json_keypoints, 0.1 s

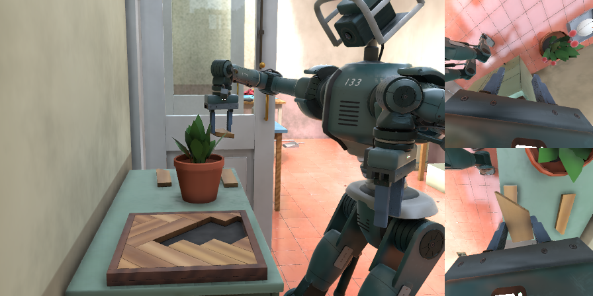R 347 -380 195, 1 -2 -100, 100 4 1, 48. L 290 443 169, 0 0 -100, 84 55 0, 58. Base. Camera 774 1038 433, -29 -94 -20, -96 29 0
{"right": {"points": [346.1, -377.2, 315.3, 313.5, -380.9, 195.0, 381.3, -378.1, 195.7]}, "left": {"points": [289.6, 443.3, 289.0, 322.6, 464.2, 169.1, 257.4, 421.4, 169.0]}, "base": [0.0, 0.0, 0.000]}

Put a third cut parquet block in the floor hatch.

{"right": {"points": [311.7, -335.4, 313.9, 284.2, -345.2, 194.0, 340.4, -331.2, 193.9]}, "left": {"points": [289.7, 443.4, 288.9, 322.8, 464.3, 168.9, 257.5, 421.5, 168.9]}, "base": [0.0, -0.1, 0.000]}
